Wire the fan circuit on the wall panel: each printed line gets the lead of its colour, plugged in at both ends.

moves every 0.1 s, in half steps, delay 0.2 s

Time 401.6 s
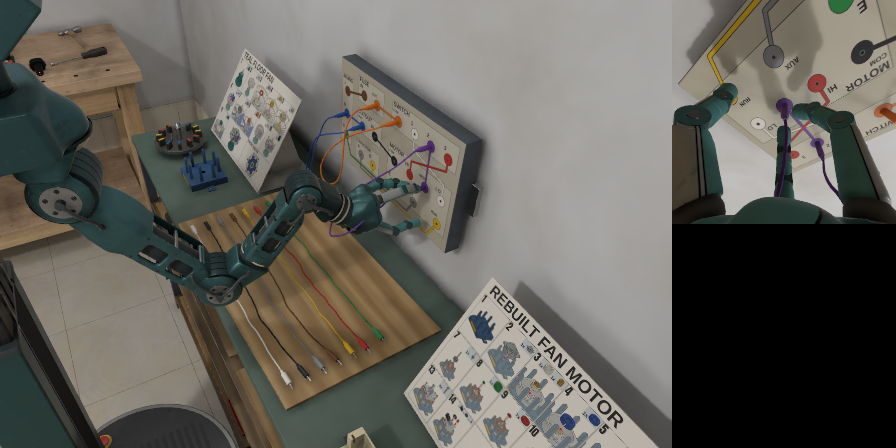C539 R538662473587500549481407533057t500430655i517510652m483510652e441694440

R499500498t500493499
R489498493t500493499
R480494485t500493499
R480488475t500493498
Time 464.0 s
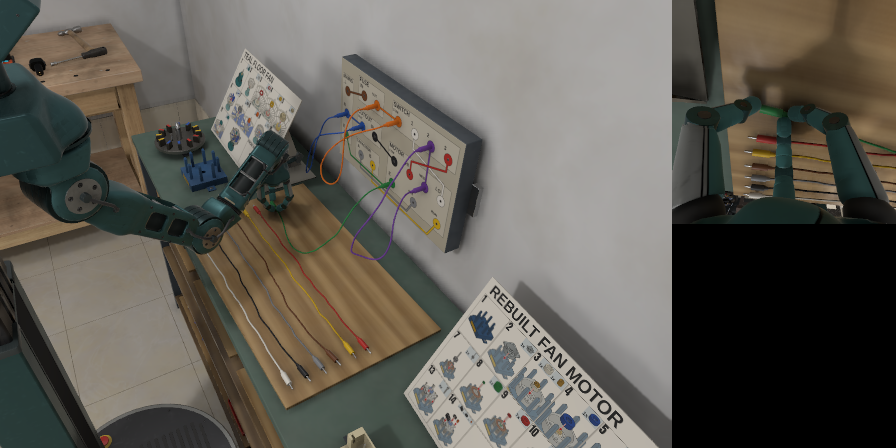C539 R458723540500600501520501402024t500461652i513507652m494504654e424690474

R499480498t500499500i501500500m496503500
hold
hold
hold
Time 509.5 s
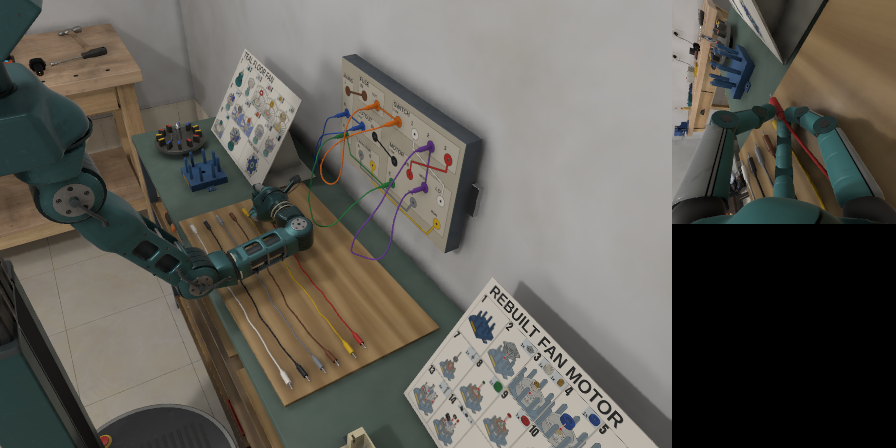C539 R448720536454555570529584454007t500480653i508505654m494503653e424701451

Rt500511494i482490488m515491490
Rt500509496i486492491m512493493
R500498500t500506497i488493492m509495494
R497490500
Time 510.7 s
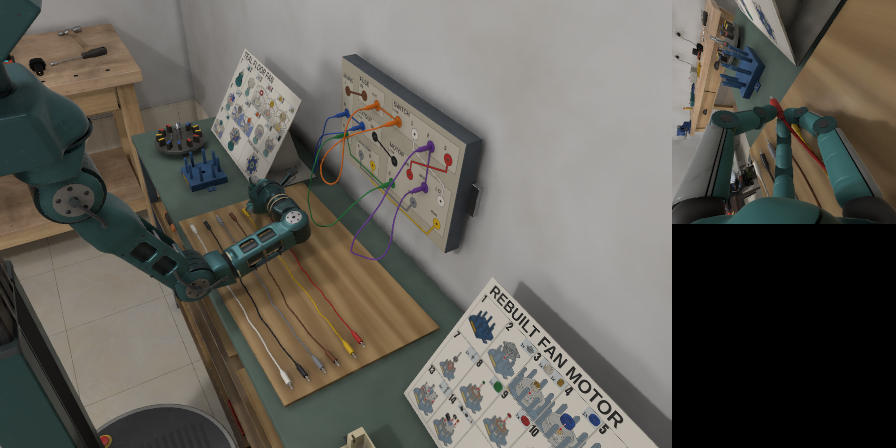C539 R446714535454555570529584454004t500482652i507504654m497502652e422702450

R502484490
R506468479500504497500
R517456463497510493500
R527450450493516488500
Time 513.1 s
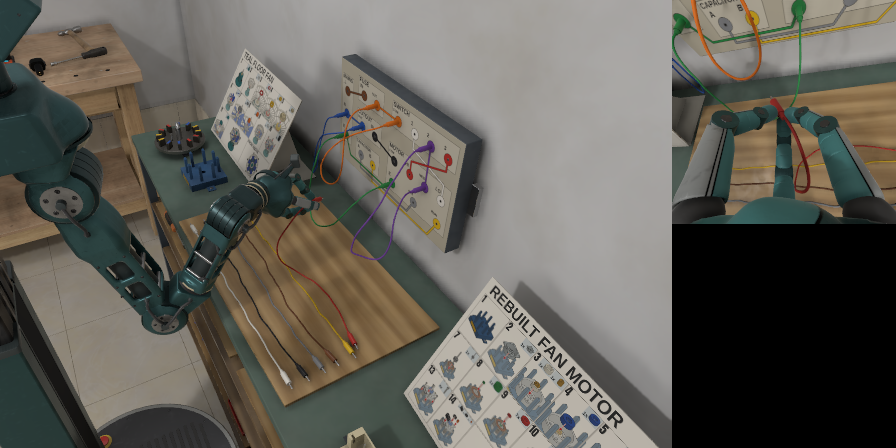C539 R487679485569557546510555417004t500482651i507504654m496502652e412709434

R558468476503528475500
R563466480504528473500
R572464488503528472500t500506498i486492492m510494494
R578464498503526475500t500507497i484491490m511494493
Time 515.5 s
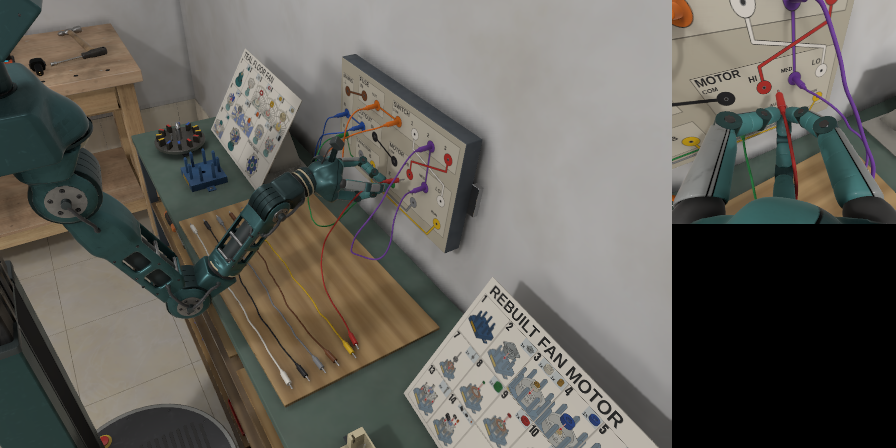C539 R523663480596523512497556417001t500486651i508505655m498501652e422705441

R521500516t500505500
R516500510t500506499
R512504506t500502499i490494495m505497497
R508502504t500506497i485491492m509495494
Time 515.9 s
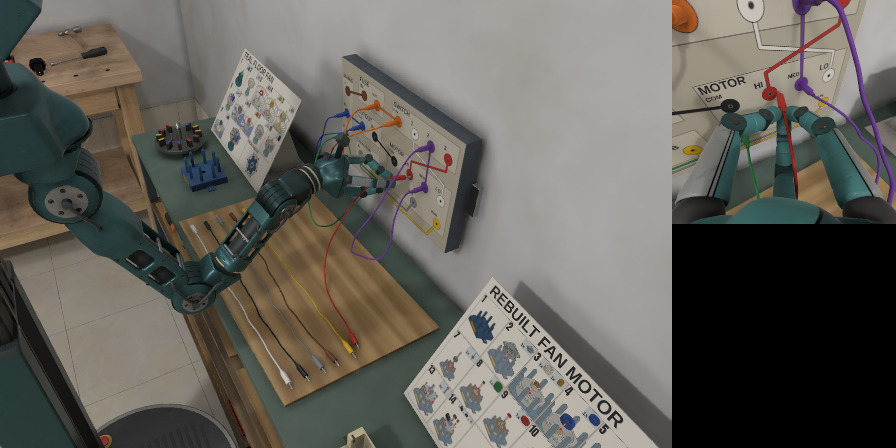C539 R527662483597522512498556417001t500488653i509505656m497502654e425703443

R509500505t500506496i484491491m510494493
R509498505t500506497i485491492m509495494
hold
R501500502
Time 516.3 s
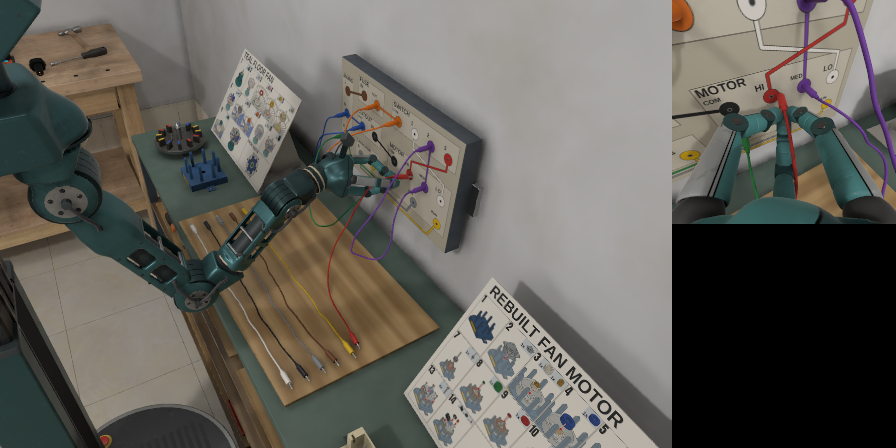C539 R529663484597522512498556417000t500489652i508505656m497502654e426702443

R500500500
hold
hold
hold
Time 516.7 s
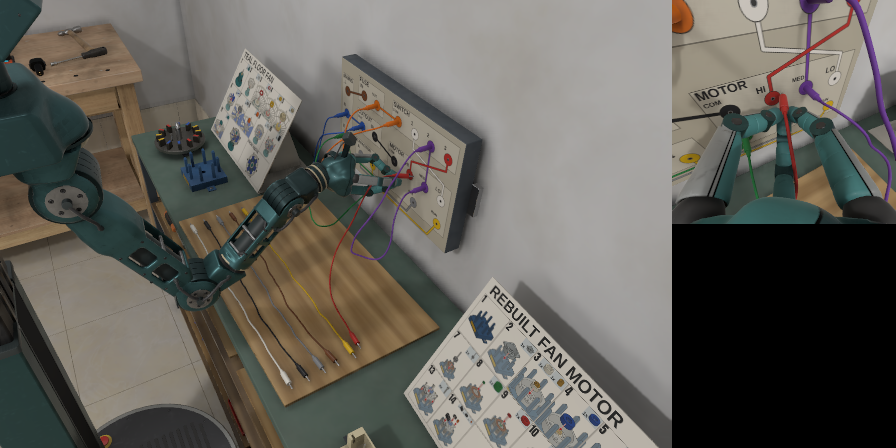C539 R530663485597522512498556417000t500490652i508504656m497502654e427702444

hold
hold
hold
hold
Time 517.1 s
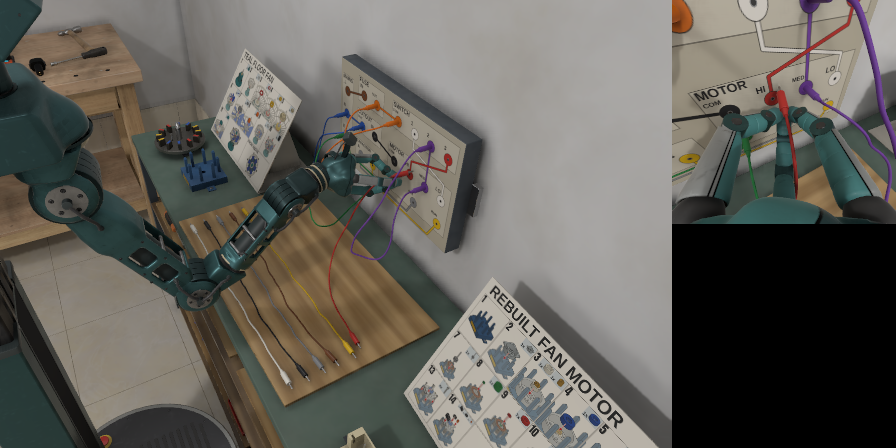C539 R530663485597522512498556417000t500490652i508504656m497502654e427702444

Rt500496499i503502500m497502500
hold
Rt500495500i503502500
Rt500495501i503502500m497502500
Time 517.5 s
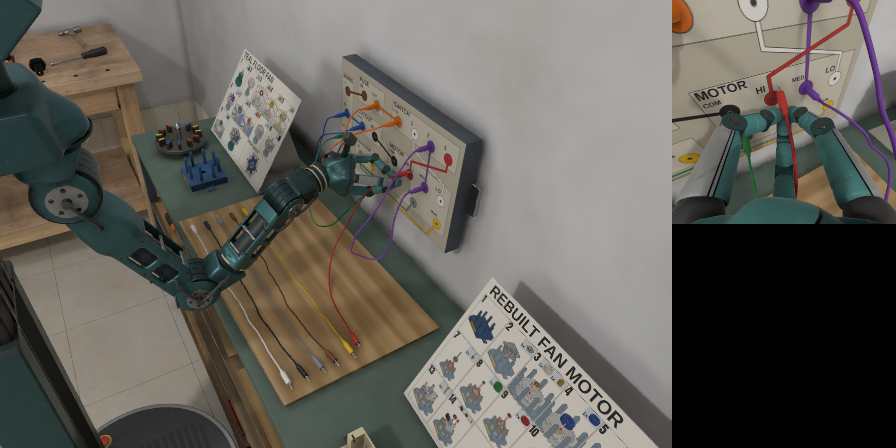C539 R530663485597522512498556417002t500488652i509505656m496503653e427702444

Ri503502500
Ri503502500
Ri503502500m500500499
Ri503502500
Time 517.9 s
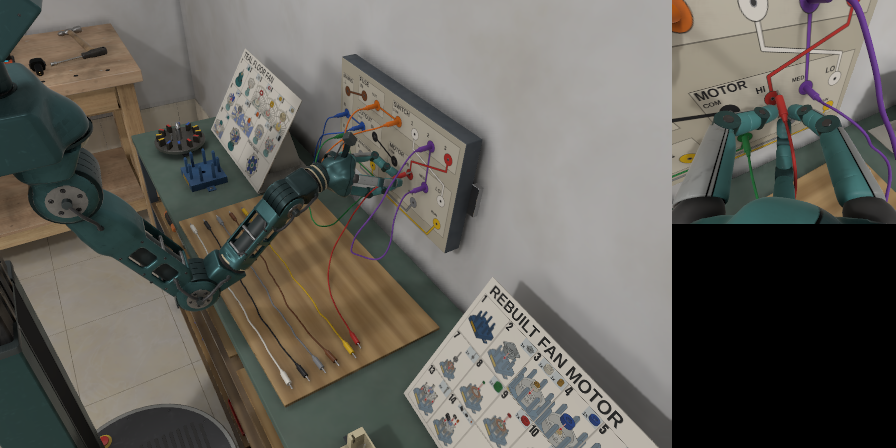C539 R530663485597522512498556417011t500483652i513507656m492504653e427702444

Ri503502500
Ri503502500
Ri503502500
Ri503502500
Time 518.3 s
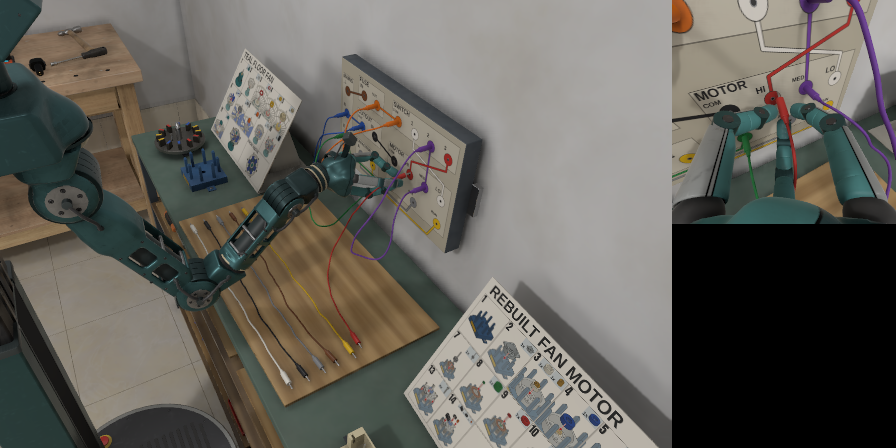C539 R530663485597522512498556417013t500482652i516509656m493504652e427702444

hold
Ri501501499
Ri500500499
hold
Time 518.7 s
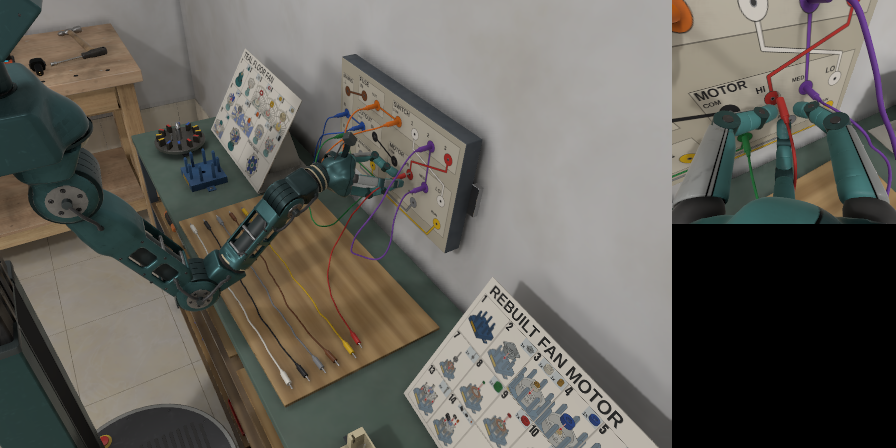C539 R530663485597522512498556417016t500482652i519511656m493504652e427702444

Ri498499499
Ri495497497
Rt500505500i490494497m504498500
Ri492495498
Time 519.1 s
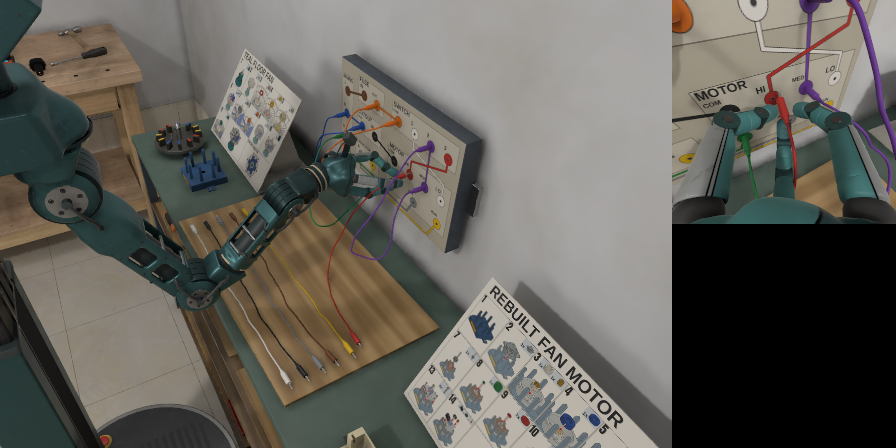C539 R530663485597522512498556417015t500482652i518510655m493504652e427702444

Rt500505500m505497500
Rt500503499i496498498m504498498
Rt500508497i490494495m510494494
Rt500512494i484491491m515491490
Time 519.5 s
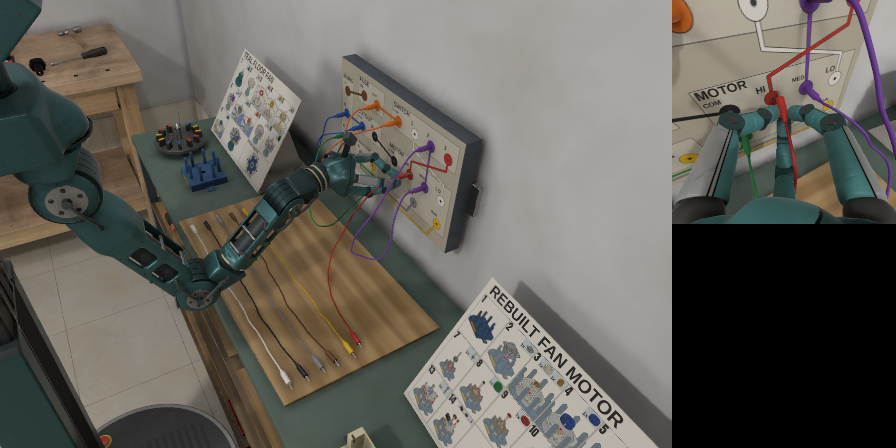C539 R530663485597522512498556417007t500485653i512507654m494503654e427702444

Rt500511495i485492492m514492491
Rt500509496i488493493m511494493
Rt500504498i493496497m505497497
Rt500503498i495497497m504497497
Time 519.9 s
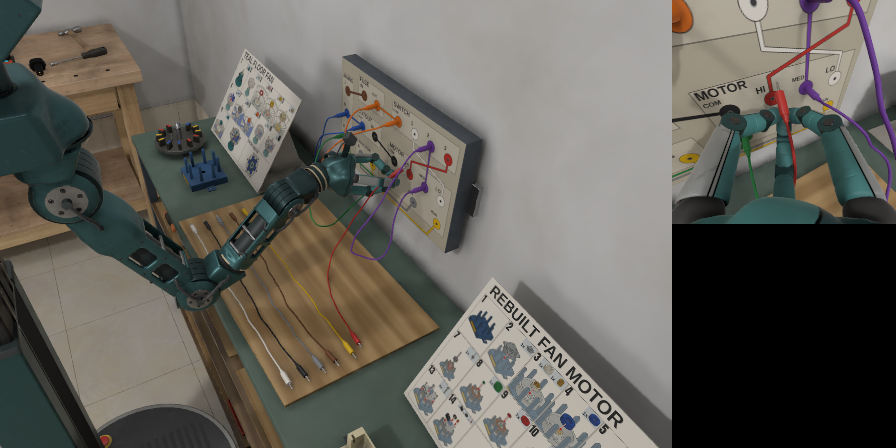C539 R530663485597522512498556417000t500489652i508505652m499501651e427702444

Rt500501500i498499500m500500501
Rt500504501i495497500m501499501
R496500498
R492500496t500506500i494496499m499501500
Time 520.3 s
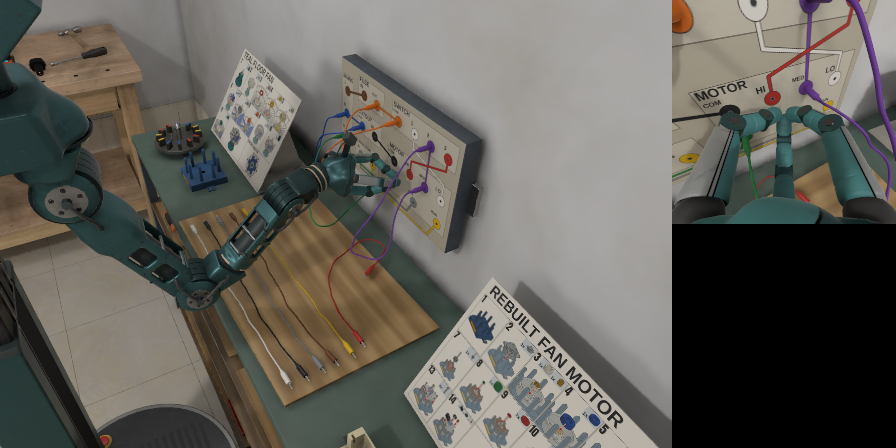C539 R530663485597522512498556417001t500488652i510506653m498501652e427702444

R489500493t500504498i494497497m501499498
R488500492t500507496i491495495m504498496
R491500495
R496500498m505497497
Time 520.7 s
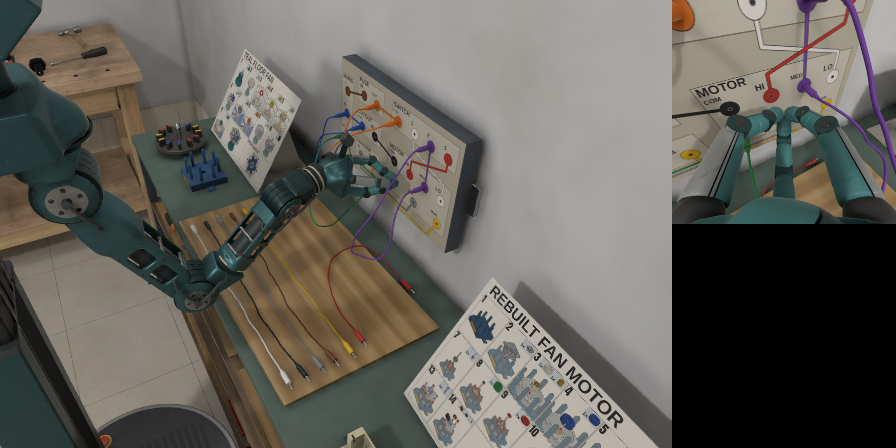C539 R528663484597522512498556417000t500490654i508505654m496503653e426703443

Rt500505498
Ri493496496m505497497
hold
Rm504497497
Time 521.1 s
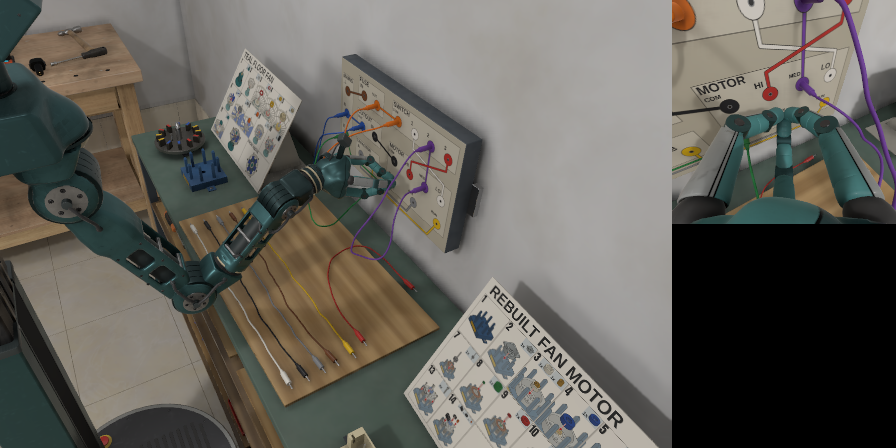C539 R527663483597522512498556417000t500491653i508505654m495503653e425703443

hold
Rt500504497
Ri494496496
R492494496
R480484488t500504498m504498497
R470466478
R465448469498500504500i494497496
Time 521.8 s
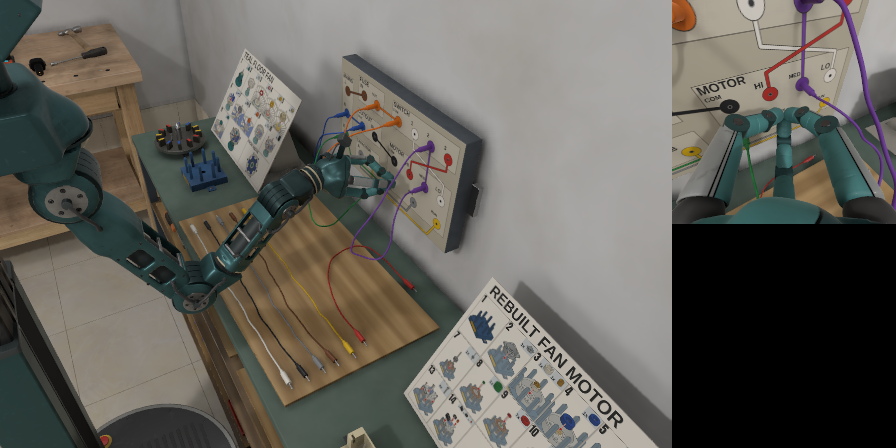C539 R527662483597522512498556417000t500490652i508504654m495503652e425703443

R472434456496500514500i495497497
R484428439492498522500m503498498
R496436419490498529500i495497497
R507458404488498533500
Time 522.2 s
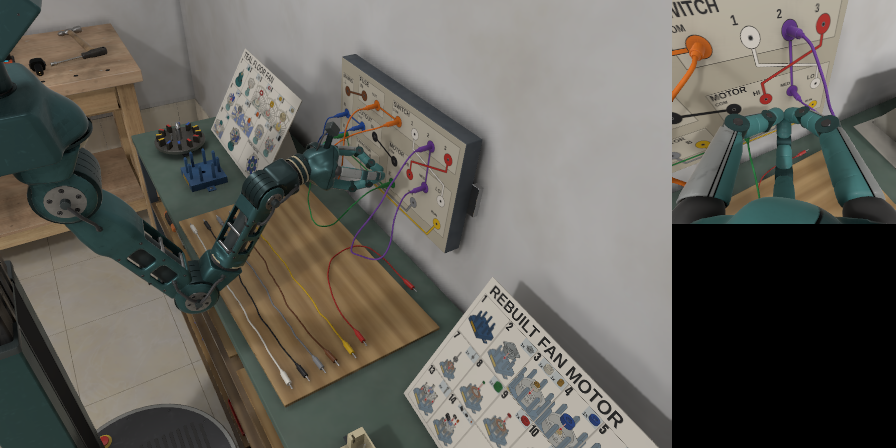C539 R520653477596526512496555417000t500490652i508504653m495503652e429701442

R510488402488498536500
R510516404486498537500
R507538417487500538500
R506552428489500537500
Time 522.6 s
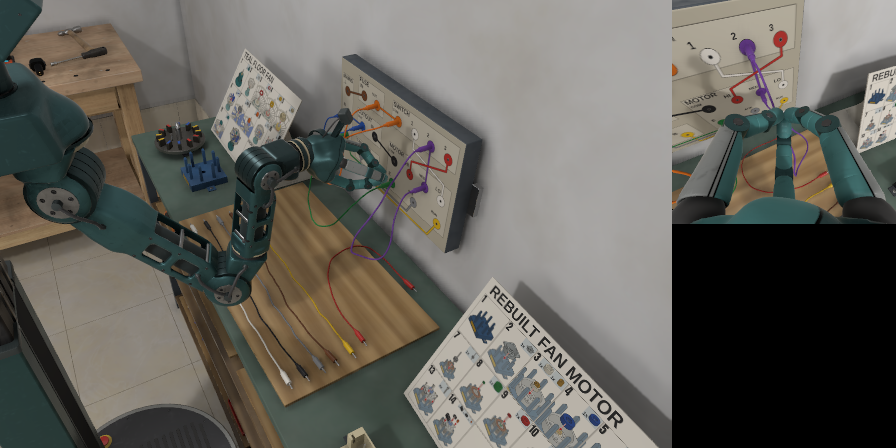C539 R520644458587547511486547413000t500491652i508504653m495503652e448688434

R505564442489498537500
R503572449490498539500t500503498i496497497
R499576457492500538500m503498498
R495580465492500538500
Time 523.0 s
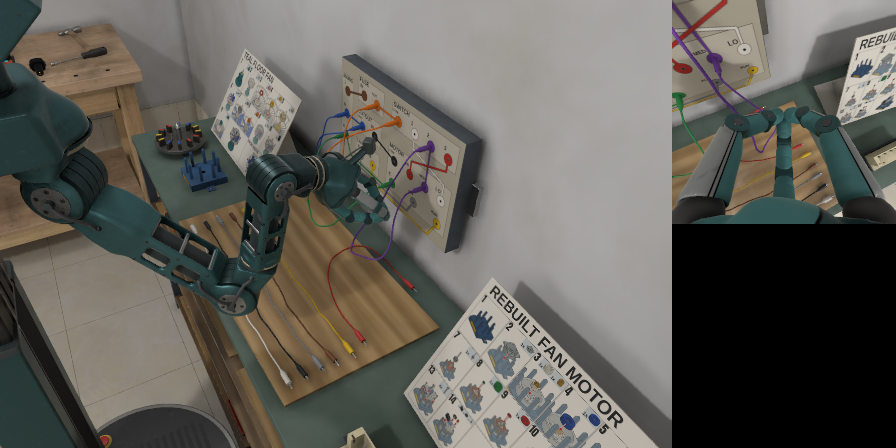C539 R520655442571570507476535409000t500491652i508504653m495503652e453683424

R494584474492500538500m502499498
R494586479492498538500
R493590482495498538500
R491596486495500538500t500502500i499500500m498501501
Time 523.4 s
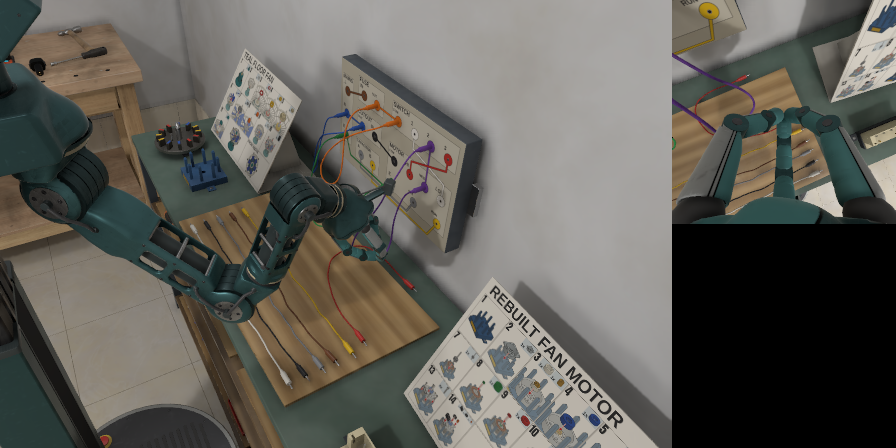C539 R519672435549587504468522408000t500490652i508505653m495503651e453684420

R488600492493500536500
R487602497495498535500
R488598502497500531500t500501500i501500500m498501500
R491586505496500524500t500502498i497498497m502499497
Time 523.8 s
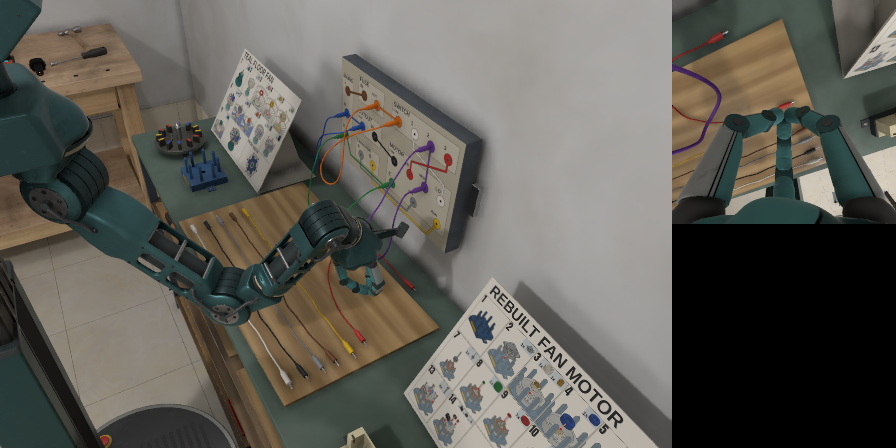C539 R516693432524597501464509407001t500491652i508505653m493504652e451686420

R494568505498500517500t500507495i491495493m508496493
R495550504499498511500t500509494i488493491m511493492
R498530501499500506500t500502499i497498498m502499499
Rt500500501i499500500m500500501
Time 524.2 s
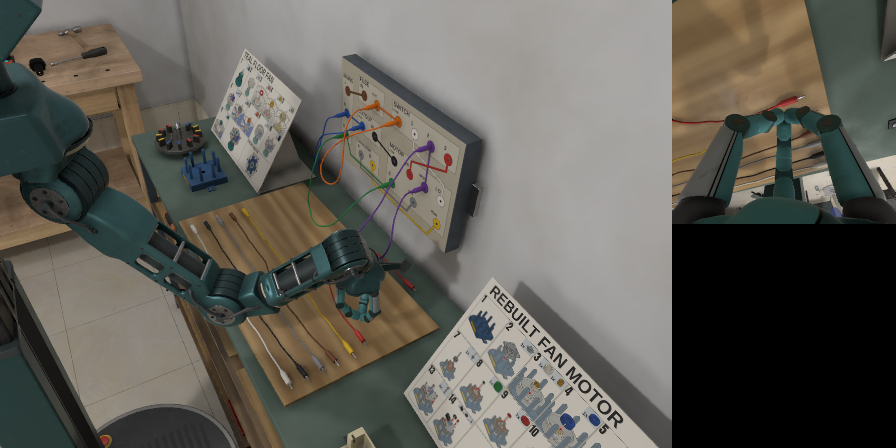C539 R513711432505600499464501407000t500492651i507504651m493504650e448688422

R500500500500500500500t500501500m501500500
Rt500501499
Rt500499499i501501500m498501500
R500500500t500494500i505503500m494504501
